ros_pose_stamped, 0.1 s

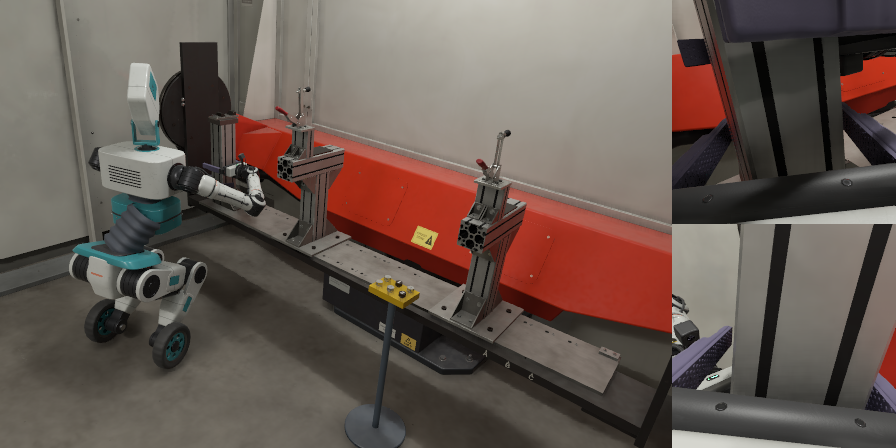R 563 10 225, 15 99 2, 99 -15 1, 128. L 584 -61 134, 71 -71 3, -71 -71 -1, 128. Base. Camera -1538 -1502 1043, 85 33 -41, 39 -92 7
right_pose: {position: {x: 0.5628, y: 0.0101, z: 0.2250}, orientation: {x: -0.532, y: -0.458, z: -0.543, w: 0.462}}
right_gripper: {position: 0.1280}
left_pose: {position: {x: 0.5842, y: -0.0611, z: 0.1344}, orientation: {x: 0.642, y: -0.269, z: 0.665, w: 0.270}}
left_gripper: {position: 0.1280}
base: {forward: 0.0000, left: 0.0000, turn_left: 0.000}

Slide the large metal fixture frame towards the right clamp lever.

right_pose: {position: {x: 0.5331, y: 0.0184, z: 0.2320}, orientation: {x: -0.509, y: -0.481, z: -0.539, w: 0.468}}
left_pose: {position: {x: 0.5544, y: -0.0834, z: 0.1413}, orientation: {x: 0.625, y: -0.298, z: 0.664, w: 0.283}}
base: {forward: 0.0001, left: 0.0000, turn_left: 0.000}
